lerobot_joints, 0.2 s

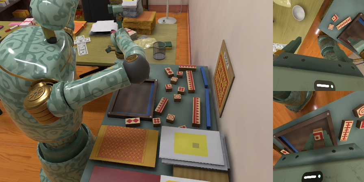R joints 120 1 -96 103 -109 99 -83, 407 66 879, 0 -1 -100, 47 88 -1, 30. L joints 170 60 -127 118 164 -118 90, 419 301 1041, 0 0 -100, 0 -100 0, 110. Torso joints 179. Base. Camera 364 -741 1511, 8 73 -68, 98 -17 -6
{"right_j1.pos": 119.7, "right_j2.pos": 1.2, "right_j3.pos": -96.1, "right_j4.pos": 102.6, "right_j5.pos": -108.7, "right_j6.pos": 98.8, "right_j7.pos": -82.6, "right_grip.pos": 27, "left_j1.pos": 169.9, "left_j2.pos": 60.4, "left_j3.pos": -126.8, "left_j4.pos": 118.0, "left_j5.pos": 163.6, "left_j6.pos": -118.1, "left_j7.pos": 89.6, "left_grip.pos": 100, "t1.pos": 178.6, "forward.pos": 0.0, "left.pos": 0.0, "turn_left.pos": 0.0}

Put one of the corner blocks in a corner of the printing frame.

{"right_j1.pos": 119.6, "right_j2.pos": -2.7, "right_j3.pos": -96.2, "right_j4.pos": 99.0, "right_j5.pos": -108.0, "right_j6.pos": 97.8, "right_j7.pos": -89.0, "right_grip.pos": 0, "left_j1.pos": 169.9, "left_j2.pos": 60.4, "left_j3.pos": -126.8, "left_j4.pos": 118.1, "left_j5.pos": 163.6, "left_j6.pos": -118.1, "left_j7.pos": 89.5, "left_grip.pos": 100, "t1.pos": 178.6, "forward.pos": 0.2, "left.pos": 0.0, "turn_left.pos": 0.0}
